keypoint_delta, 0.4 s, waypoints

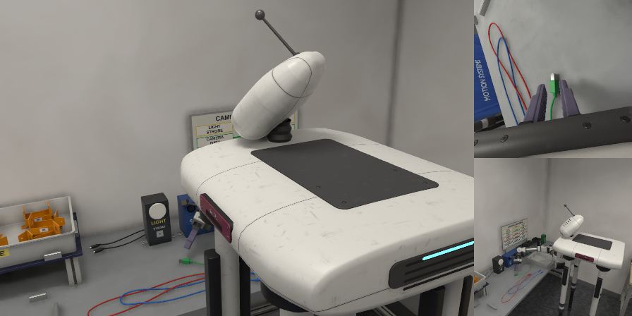R -202 783 1352, -46 75 -47, -7 49 87, 22. Base. Camera 838, -1 32 95, 100 3 0

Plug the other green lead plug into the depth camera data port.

R508527465475503525489501526 B500500500
